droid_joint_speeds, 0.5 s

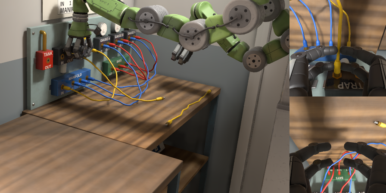R joints 1 -48 89 88 56 -142 -35, 432 -202 140, 31 0 -95, 0 100 0, 23, tips 19 -19 131, 18 19 131, -18 19 130, -18 -19 131. L joints 0 59 28 20 51 -137 -38, 696 201 179, -1 1 -100, -1 100 1, 3, tips 18 11 129, 18 -8 129, -18 -13 129, -18 12 129. Torso joints 700. Base. Camera -221 1525 589, 40 -86 -32, -89 -45 9

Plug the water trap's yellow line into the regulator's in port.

[0.00, 0.01, 0.00, 0.03, 0.04, -0.05, 0.04, 0.82, 0.000, 0.000, 0.000, 0.000, 0.000, 0.000, 0.000, 0.000, 0.000, 0.000, 0.000, 0.000, 0.00, -0.03, 0.13, -0.05, 0.06, -0.09, 0.06, 0.81, 0.000, 0.011, 0.004, 0.000, -0.015, 0.005, 0.000, -0.015, 0.006, 0.000, 0.013, 0.005, -0.006, 0.000, 0.000, 0.000]
